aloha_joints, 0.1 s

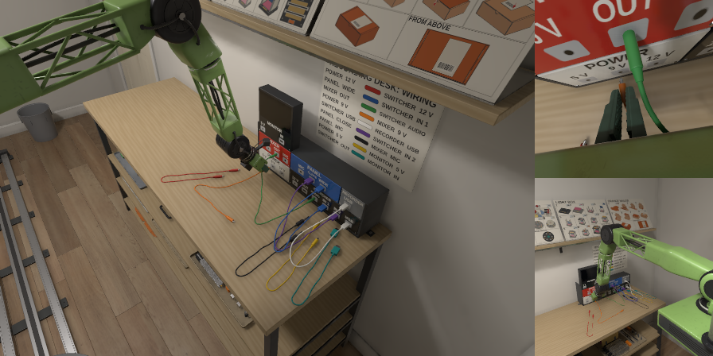R joints -11 76 90 7 -23 -3, 1031 180 849, 60 7 -80, 12 -99 1, 9. Torso joints 971. Base. Camera 483 -692 1676, 41 65 -65, 85 -53 1
[-0.195, 1.324, 1.563, 0.122, -0.396, -0.060, 0.09, 0.971, 0.000, 0.000, 0.000]

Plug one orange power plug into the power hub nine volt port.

[-0.195, 1.327, 1.547, 0.147, -0.384, -0.073, 0.00, 0.971, 0.000, 0.000, 0.000]
